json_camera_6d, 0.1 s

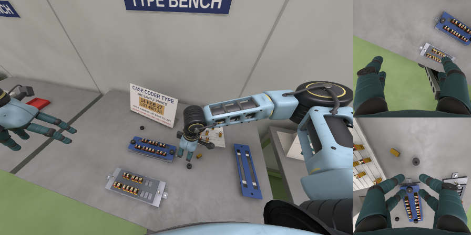R 47 152 528, -3 66 75, -39 68 -62, 27, tips 18 -22 130, 19 21 130, -19 22 130, -19 -21 131. L -390 61 349, 0 67 74, 99 -12 11, 112, tips 19 66 131, 19 -66 131, -19 -66 131, -19 66 131. Base. Camera 616, 0 -67 -74
{"right": {"position": [0.047, 0.152, 0.528], "rotation": [0.921, 0.313, -0.234, -0.389, 0.682, -0.619], "gripper": 0.027, "thumb": [0.018, -0.022, 0.130], "index": [0.019, 0.021, 0.130], "middle": [-0.019, 0.022, 0.130], "ring": [-0.019, -0.021, 0.131]}, "left": {"position": [-0.390, 0.061, 0.349], "rotation": [-0.166, -0.729, 0.664, 0.986, -0.122, 0.112], "gripper": 0.112, "thumb": [0.019, 0.066, 0.131], "index": [0.019, -0.066, 0.131], "middle": [-0.019, -0.066, 0.131], "ring": [-0.019, 0.066, 0.131]}, "base": [0.000, 0.000, 0.000]}

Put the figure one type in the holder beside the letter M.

{"right": {"position": [0.062, 0.153, 0.535], "rotation": [0.962, 0.269, 0.047, -0.171, 0.730, -0.662], "gripper": 0.024, "thumb": [0.018, -0.022, 0.131], "index": [0.019, 0.022, 0.131], "middle": [-0.019, 0.023, 0.131], "ring": [-0.019, -0.022, 0.132]}, "left": {"position": [-0.390, 0.061, 0.348], "rotation": [-0.166, -0.729, 0.664, 0.986, -0.122, 0.114], "gripper": 0.112, "thumb": [0.019, 0.066, 0.131], "index": [0.019, -0.066, 0.131], "middle": [-0.019, -0.066, 0.131], "ring": [-0.019, 0.066, 0.131]}, "base": [0.000, 0.000, 0.000]}
